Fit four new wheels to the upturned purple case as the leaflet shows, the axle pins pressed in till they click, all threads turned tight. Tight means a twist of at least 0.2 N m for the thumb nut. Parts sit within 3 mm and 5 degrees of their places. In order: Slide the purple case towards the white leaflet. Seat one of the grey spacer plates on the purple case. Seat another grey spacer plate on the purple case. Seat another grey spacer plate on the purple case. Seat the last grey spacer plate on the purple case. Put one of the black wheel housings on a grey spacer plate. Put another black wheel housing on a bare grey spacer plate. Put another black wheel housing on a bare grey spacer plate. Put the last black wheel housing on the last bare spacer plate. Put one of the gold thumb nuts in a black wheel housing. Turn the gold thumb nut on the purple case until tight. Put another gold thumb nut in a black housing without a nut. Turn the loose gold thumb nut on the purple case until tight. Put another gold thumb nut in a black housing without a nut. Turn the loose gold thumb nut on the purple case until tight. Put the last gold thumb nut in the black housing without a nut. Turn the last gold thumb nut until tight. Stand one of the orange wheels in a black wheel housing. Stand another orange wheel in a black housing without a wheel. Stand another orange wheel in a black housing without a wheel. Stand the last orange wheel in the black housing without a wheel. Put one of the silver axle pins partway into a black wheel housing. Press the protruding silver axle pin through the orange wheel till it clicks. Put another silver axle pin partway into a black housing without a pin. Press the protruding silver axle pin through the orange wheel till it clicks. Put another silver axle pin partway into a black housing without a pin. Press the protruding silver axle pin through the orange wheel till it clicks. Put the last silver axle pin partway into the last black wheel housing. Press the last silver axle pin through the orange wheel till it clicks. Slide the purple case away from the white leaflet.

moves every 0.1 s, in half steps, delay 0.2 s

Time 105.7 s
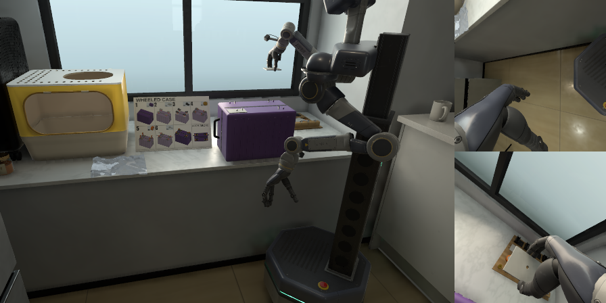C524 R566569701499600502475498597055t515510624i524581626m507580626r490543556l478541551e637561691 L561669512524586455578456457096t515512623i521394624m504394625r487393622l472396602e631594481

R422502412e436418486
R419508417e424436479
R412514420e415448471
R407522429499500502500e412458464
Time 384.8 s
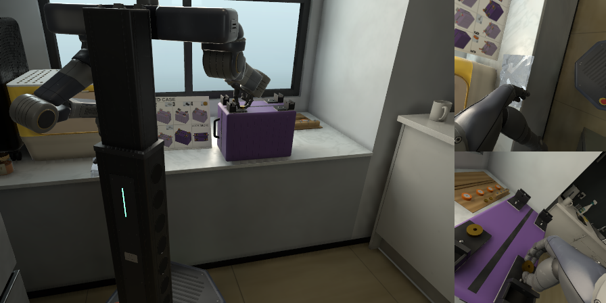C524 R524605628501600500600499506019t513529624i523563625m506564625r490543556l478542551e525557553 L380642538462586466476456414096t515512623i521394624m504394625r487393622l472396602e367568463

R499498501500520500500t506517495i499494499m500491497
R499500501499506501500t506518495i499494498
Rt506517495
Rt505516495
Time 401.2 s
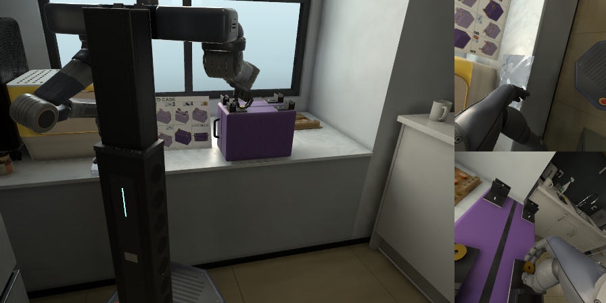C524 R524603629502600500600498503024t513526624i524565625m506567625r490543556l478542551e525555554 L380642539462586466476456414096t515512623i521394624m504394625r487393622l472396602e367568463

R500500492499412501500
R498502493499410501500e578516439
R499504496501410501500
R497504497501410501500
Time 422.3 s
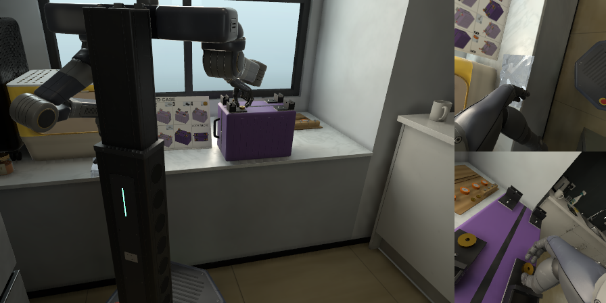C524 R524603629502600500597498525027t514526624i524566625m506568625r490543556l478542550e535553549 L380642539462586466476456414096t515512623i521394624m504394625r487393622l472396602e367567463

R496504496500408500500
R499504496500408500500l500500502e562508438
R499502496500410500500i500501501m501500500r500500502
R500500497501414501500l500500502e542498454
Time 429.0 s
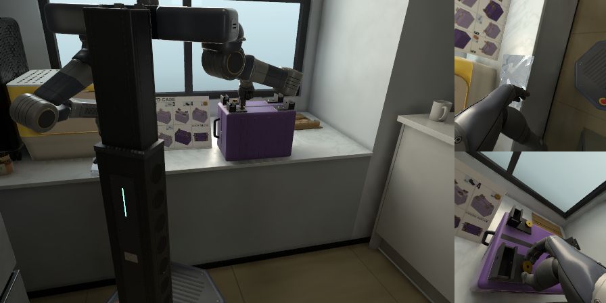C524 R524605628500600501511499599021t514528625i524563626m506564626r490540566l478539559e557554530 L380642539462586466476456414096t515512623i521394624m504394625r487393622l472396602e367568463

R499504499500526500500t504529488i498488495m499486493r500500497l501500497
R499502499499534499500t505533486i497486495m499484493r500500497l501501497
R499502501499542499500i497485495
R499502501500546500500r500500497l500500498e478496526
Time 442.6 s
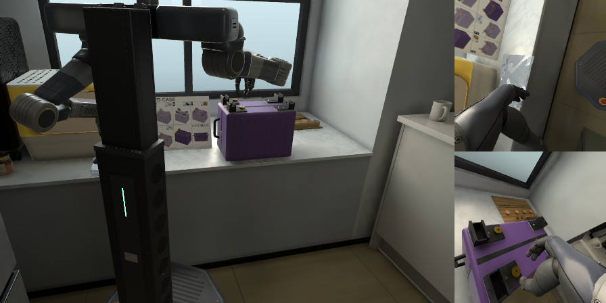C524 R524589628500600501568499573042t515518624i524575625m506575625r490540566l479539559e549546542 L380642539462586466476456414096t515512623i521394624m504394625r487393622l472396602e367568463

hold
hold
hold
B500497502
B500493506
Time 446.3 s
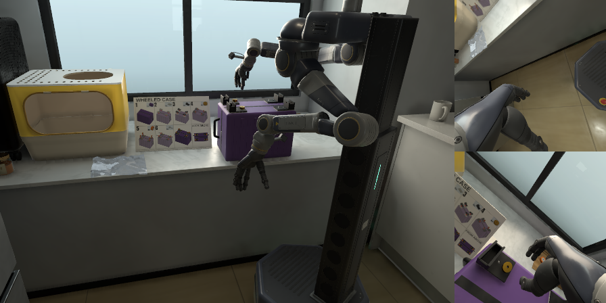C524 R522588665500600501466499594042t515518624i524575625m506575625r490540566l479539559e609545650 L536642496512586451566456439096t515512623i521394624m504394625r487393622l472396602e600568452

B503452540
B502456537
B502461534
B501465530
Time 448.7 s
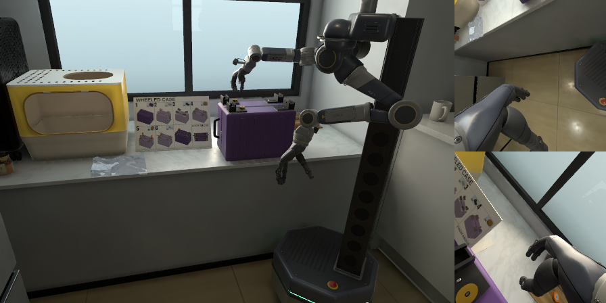C524 R524603695500600500446500584042t515518624i524575625m506575625r490540566l479539559e617553683 L572642512525586456579456458096t515512623i521394624m504394625r487393622l472396602e643568483

R556560577502506501500e551528508
R563560574500506500500e553528505
R569560571500506500500e555528503
R574562567500506500500e558528501
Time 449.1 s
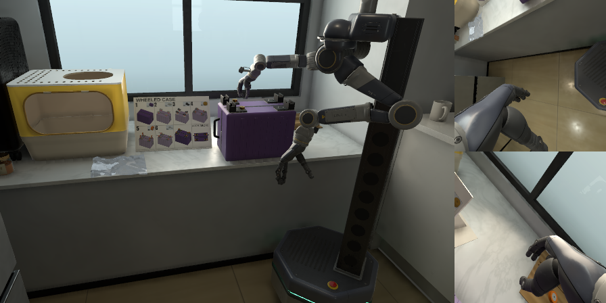C524 R534615710500600501450500586042t515518624i524575625m506575625r490540566l479539559e629558684 L572642512525586456579456458096t515512623i521394624m504394625r487393622l472396602e643567483

R581564564500506500500e558528498
R585562557e561526496
R588560552502504501500e562528491
R591560547502506501500e559528487
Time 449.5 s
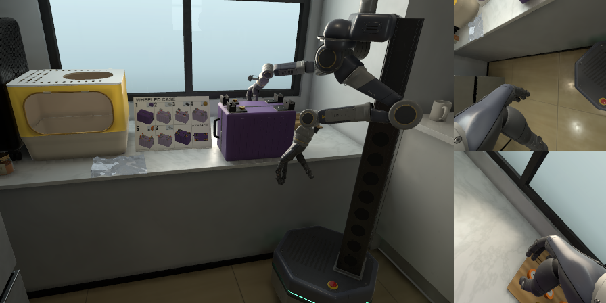C524 R553630726500600500453500588042t515518624i524575625m506575625r490540566l479539559e641564684 L572642512525586456579456458096t515512623i521394624m504394625r487393622l472396602e643568483

R594560542500506500500e559524485
R596556535500506500500e557522483
R594554530500506500500e554522481
R595552525500504500500e553520479
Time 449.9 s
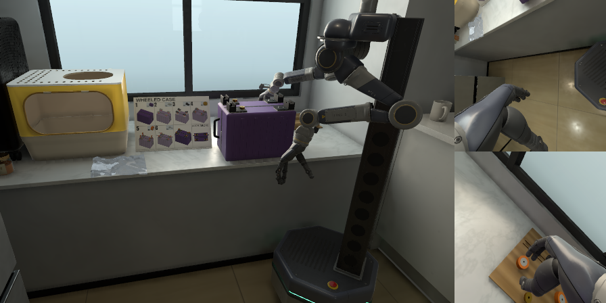C524 R573644736500600500457500590042t515518624i524575625m506575625r490540566l479539559e654570681 L572642512525586455579456458096t515512623i521394624m504394625r487393622l472396602e643568483

R595550521500504500500e550518477
R594546518500504500500e547514477
R586542513500504500500e541512479
R565530509e528508485
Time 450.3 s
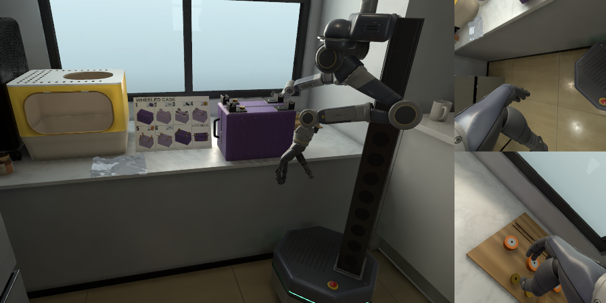C524 R591654740500600500460500591042t515518624i524575625m506575625r490540566l479539559e665574676 L572642512525586455579456458096t515512623i521394624m504394625r487393622l472396602e643568483

R540518504500502500500
R521508501
hold
hold
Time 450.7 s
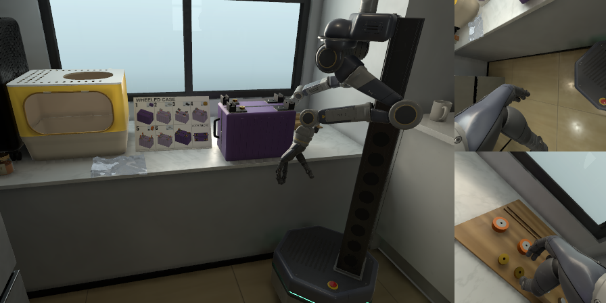C524 R604660742500600500461500592042t515518624i524575625m506575625r490540566l479539559e670575674 L572642512525586455579456458096t515512623i521394624m504394625r487393622l472396602e643568483

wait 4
R498496499
hold
R499496497
hold
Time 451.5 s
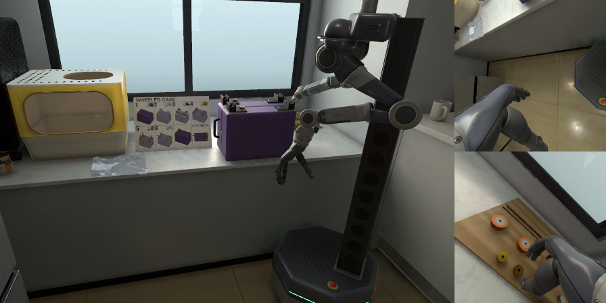C524 R604660743500600500461500592042t515518624i524575625m506575625r490540566l479539559e670575674 L572642512525586455579456458096t515512623i521394624m504394625r487393622l472396602e643568483

hold
R499506497
R500516496
R500526496
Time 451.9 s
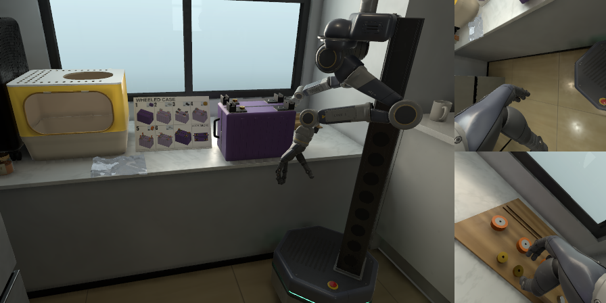C524 R604660742500600500461500592042t515518624i524575625m506575625r490540566l479539559e669575674 L572642512525586455579456458096t515512623i521394624m504394625r487393622l472396602e643568483

R500532496
R499532494
R500526496
R501518498
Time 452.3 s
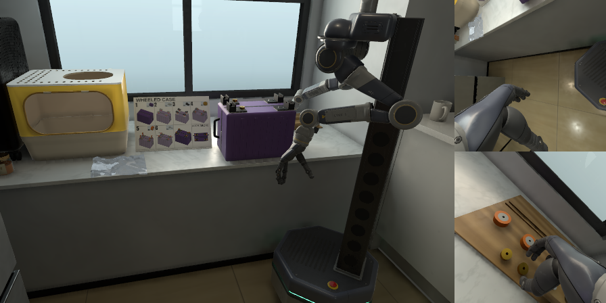C524 R604667742500600500461500592042t515518624i524575625m506575625r490540566l479539559e666578673 L572642512525586455579456458096t515512623i521394624m504394625r487393622l472396602e643568483

R501512498
hold
hold
R500498500
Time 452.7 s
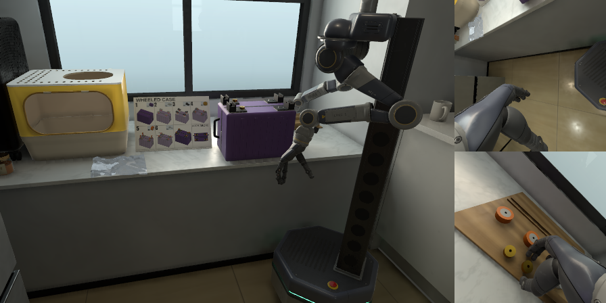C524 R604670741500600500461500592042t515518624i524575625m506575625r490540566l479539559e664579672 L572642512525586455579456458096t515512623i521394624m504394625r487393622l472396602e643568483

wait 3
Rt500507500i500493500m500492500
Rt500511500i500489500m500489500
Rt500511500i500489500m500490500
Rt500502500i499500500m500499500
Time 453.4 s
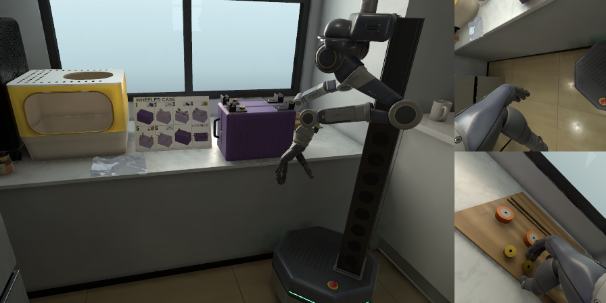C524 R604670742500600500461500592030t515524624i524569625m506568625r490540566l479539559e664579672 L572642512525586455579456458096t515512623i521394624m504394625r487393622l472396602e643568483

Rt501506499i499499500m500498499r500500498l500501498
R501498498t501510497i499497499m500496498r500500497l501500497
Rl501501497
Rt500510497i500494498m500493498r500500497l501501497
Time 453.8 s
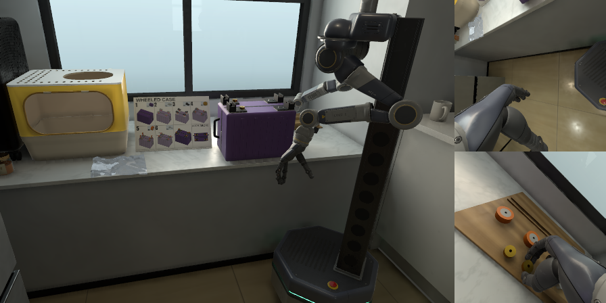C524 R604670742500600500461500592021t515530624i523566625m506566625r490540564l479539558e664579672 L572642512525586455579456458096t515512623i521394624m504394625r487393622l472396602e643568483

R501494498t500509498r500500497
R501490498i499495499l500500498
R501484498r500500497l500500498
R499478497e511490505
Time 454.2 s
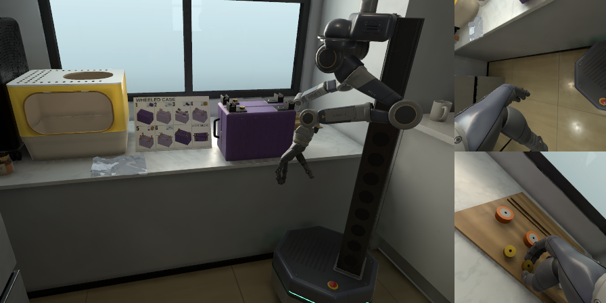C524 R604670742500600500461500592020t515530624i524565625m506564625r491540561l479540554e665579672 L572642512525586455579456458096t515512623i521394624m504394625r487393622l472396602e643568483

R501474498t500510497m500495498r500501497l500501498e513490506
R501476498e514492504
R499482497e509494501
Rr499501498l500501499e504496500
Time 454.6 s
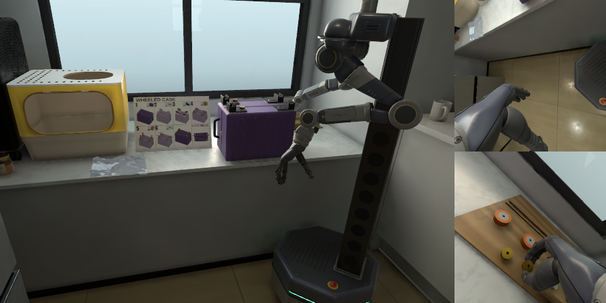C524 R604665742500600500461500592020t515530624i523565625m506564625r491541558l479541552e668577673 L572642512525586455579456458096t515512623i521394624m504394625r487393622l472396602e643568483

hold
R501498498
hold
R501488498
R497472498
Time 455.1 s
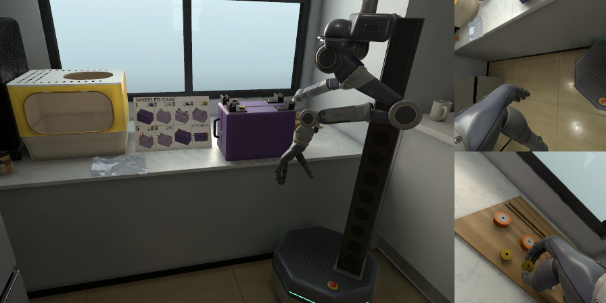C524 R604664741500600500461500592020t515530624i523565625m506564625r490542556l478542551e668577673 L572642512525586455579456458096t515512623i521394624m504394625r487393622l472396602e643568483

R491442495500496500500
R486412492500490500500e534462514
R478394486500484500500e534448521
R466390479500476500500e526442526
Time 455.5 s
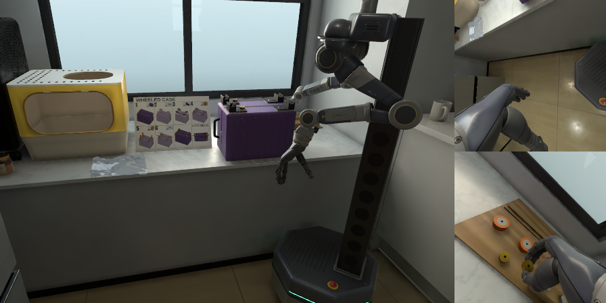C524 R602655741500600500460500591020t515530624i523565625m506564625r490542556l478542551e673573674 L572642512525586455579456458096t515512623i521394624m504394625r487393622l472396602e643568483

R454394472500468500500e517442527
R447402465500462500500e507442528
R439410458500456500500e498444527
R434416450499450502500e491448525
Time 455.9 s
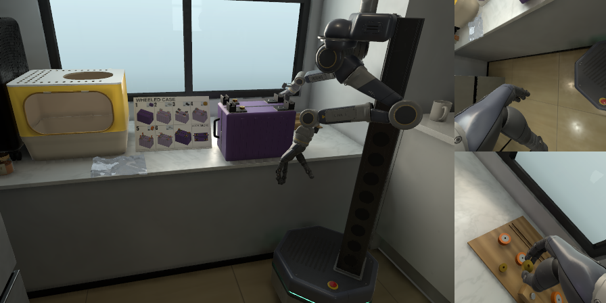C524 R594633736500600501442499582020t515530624i523565625m506564625r490542556l478542551e677560680 L572642512525586455579456458096t515512623i521394624m504394625r487393622l472396602e643568483

R434424443499446502500e486456522
R436434437500444500500e481466519
R439442434500444500500e476476516
R444448430499442502500e473486514
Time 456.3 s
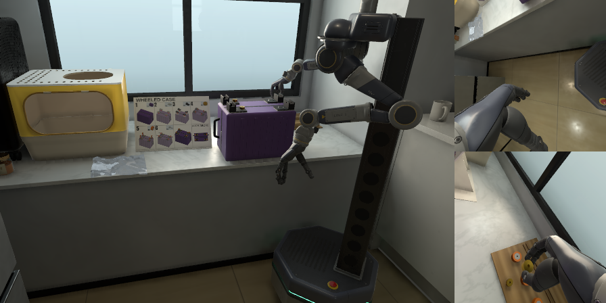C524 R580616725500600501416499554020t515530624i523565625m506564625r490542556l478542551e674550685 L572642512525586455579456458096t515512623i521394624m504394625r487393622l472396602e643568483

R451454430499442502500e472494511
R457460429500440500500e470498510
R464464429500440500500e466502510
R471470428499440502500e464504509
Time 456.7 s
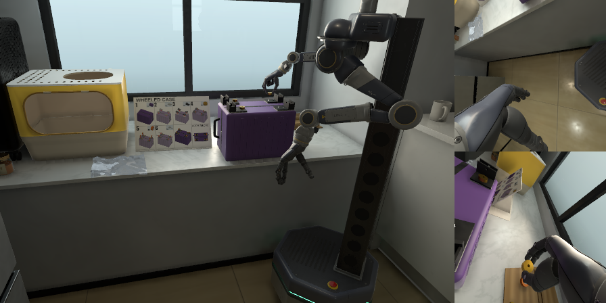C524 R569605711499600500401499514020t515530624i523565625m506564625r490542556l478542551e668548687 L572642512525586455579456458096t515512623i521394624m504394625r487393622l472396602e643568483

R476474431499442502500e465504507
R483476433500442500500e463502507
R489480434500442500500e461502506
R495484440500442500500e461498506
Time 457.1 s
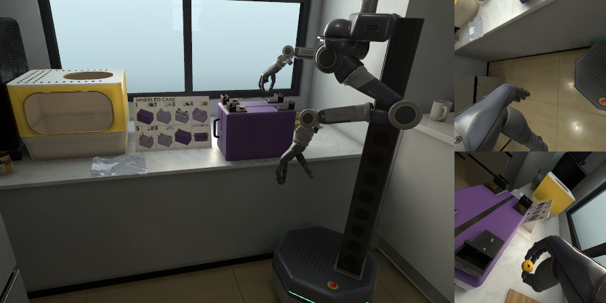C524 R562599696499600500405499469020t515530624i523565625m506564625r490542556l478542551e661549689 L572642512525586455579456458096t515512623i521394624m504394625r487393622l472396602e643568483

R499486445498442499500e459498505
R504488448498442499500e460498504
R507490455500444500500e464500501
R511494460500446500500e464496501
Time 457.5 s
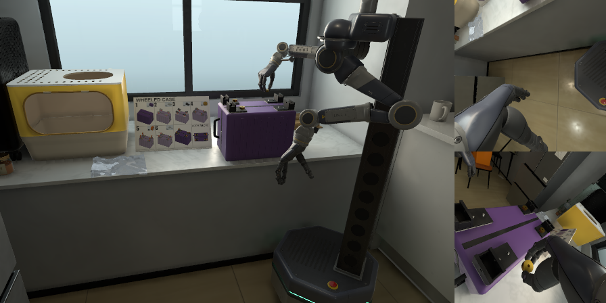C524 R561595682500600499431499427020t515530624i523565625m506564625r490542556l478542551e652548690 L572642512525586455579456458096t515512623i521394624m504394625r487393622l472396602e643568483

R513502468498450499500e467498501
R513508475498458499500e469500500
R509518482500470500500
R505524491500484500500
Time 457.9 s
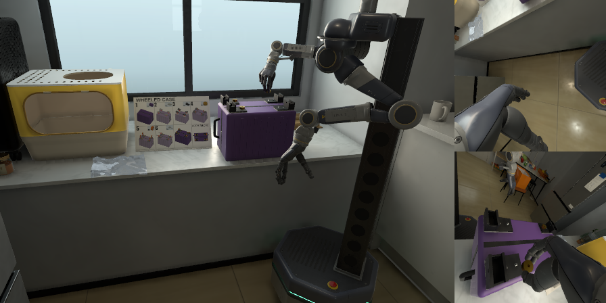C524 R563595675500600498459498409020t515530624i523565625m506564625r490542556l478542551e645548690 L572642512525586456579456458096t515512623i521394624m504394625r487393622l472396602e643568483

R504524498
R502514497
R501506498500500500500
R501502498
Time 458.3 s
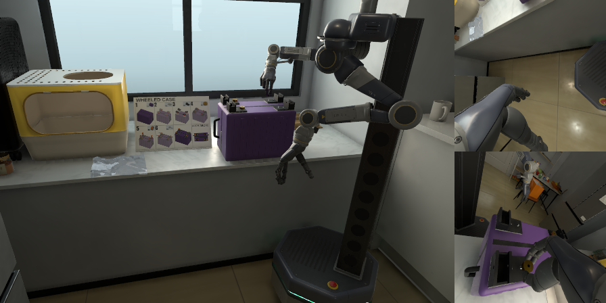C524 R564600674500600498470498405020t515530624i523565625m506564625r490542556l478542551e643550690 L572642512525586455579456458096t515512623i521394624m504394625r487393622l472396602e643568483

hold
hold
hold
hold
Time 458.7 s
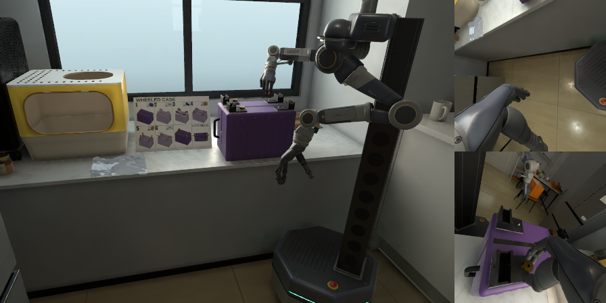C524 R564601674500600498470498405020t515530624i523565625m506564625r490542556l478542551e643551690 L572642512525586455579456458096t515512623i521394624m504394625r487393622l472396602e643568483

R502500497
R501502494
R501502494
R501502494
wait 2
